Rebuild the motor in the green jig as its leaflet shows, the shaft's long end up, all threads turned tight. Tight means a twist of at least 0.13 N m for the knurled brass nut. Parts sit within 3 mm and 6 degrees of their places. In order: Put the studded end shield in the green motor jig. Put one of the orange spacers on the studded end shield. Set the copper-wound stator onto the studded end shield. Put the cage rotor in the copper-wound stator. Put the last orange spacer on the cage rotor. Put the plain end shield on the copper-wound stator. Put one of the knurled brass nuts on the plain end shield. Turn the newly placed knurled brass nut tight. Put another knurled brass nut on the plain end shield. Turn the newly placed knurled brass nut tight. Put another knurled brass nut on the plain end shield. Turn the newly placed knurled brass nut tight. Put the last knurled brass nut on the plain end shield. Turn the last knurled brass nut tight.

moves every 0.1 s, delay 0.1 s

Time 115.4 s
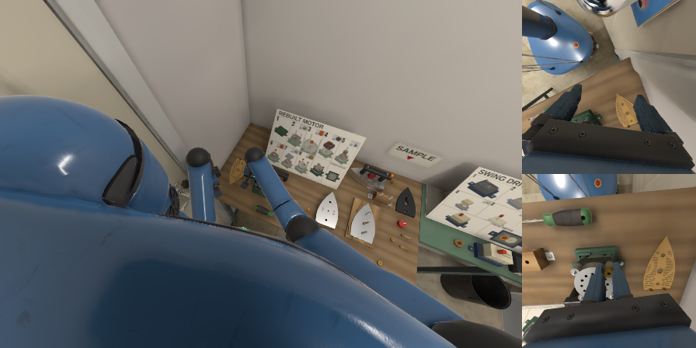C563 R495703342500600499410501544017e530633272 L448689332500600500453500588094e458650255

R500500501501536500500
R500500501500535500500
R500500501500536500500
R499500500501536500500
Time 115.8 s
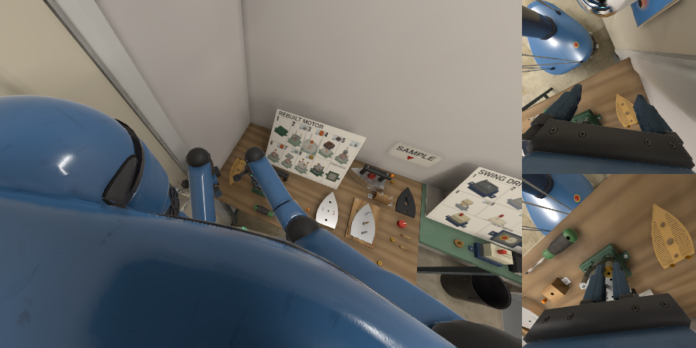C563 R495703342500600500446501584016e530633272 L448689332500600500453500588094e458650255

R499500500501535500500
R499500500500535501500
R499500500500533501500
R499500501500521500500
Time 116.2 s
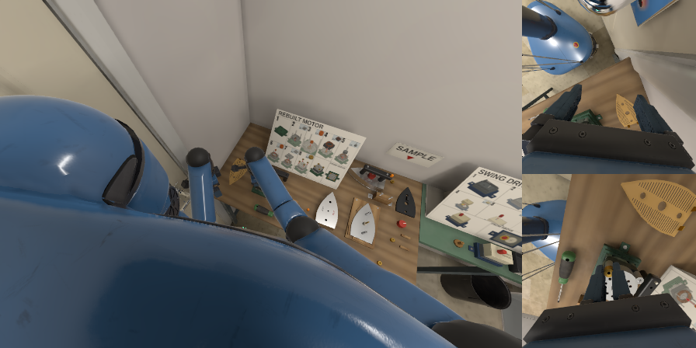C563 R495703342500600500497500600016e530633271 L448689332500600500453500588094e458650255

hold
hold
hold
R499500501501511500500
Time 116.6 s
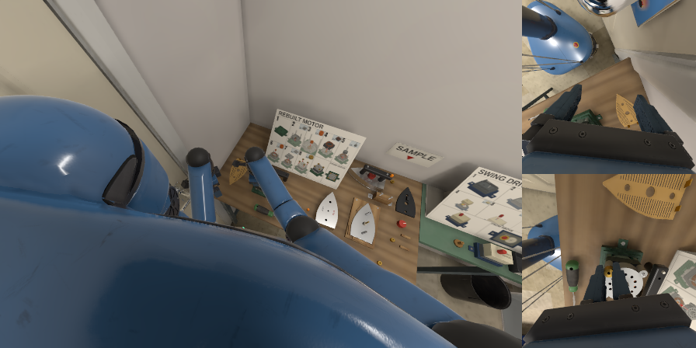C563 R495703342500600500509500600016e530633272 L448689332500600500453500588094e458650255

R499500501501522500500
R499499501500526500500
R499499501500524500500
R499499501501515501500
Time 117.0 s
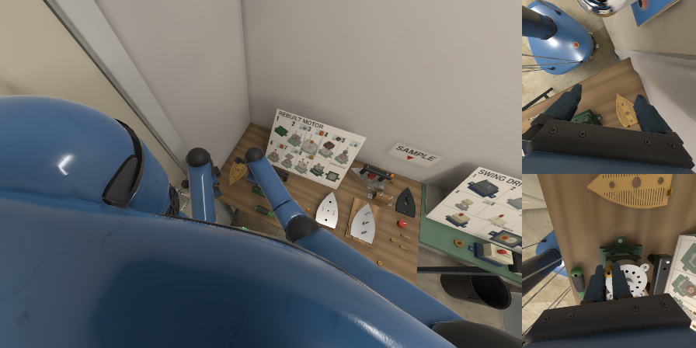C563 R495703342501600500539500592016e530633272 L448689332500600500453500588094e458650255

hold
R500499500500501500500
hold
R500499500500502500500
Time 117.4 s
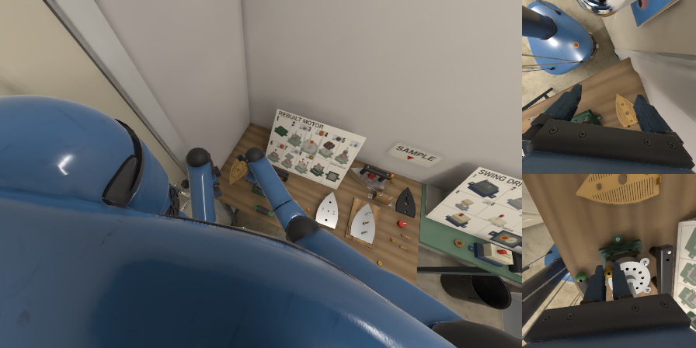C563 R495703342500600500547500588016e530633271 L448689332500600500453500588094e458650255

R500499500500511500500
R500499500500521500500
R500500500500525500500
R500500500500524500500
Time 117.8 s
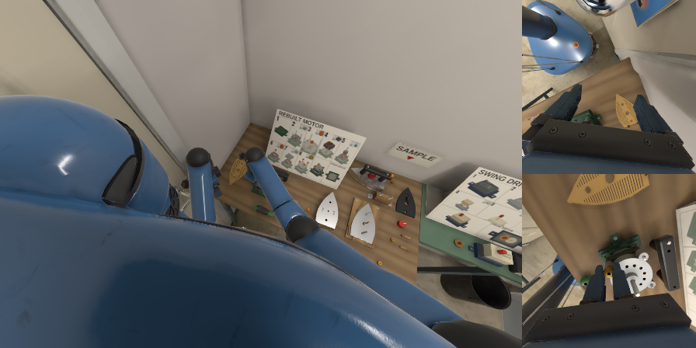C563 R495703342500600500568500573017e530633271 L448689332500600500453500588094e458650255

R500500500500515500500
R500500500500505500500
hold
hold
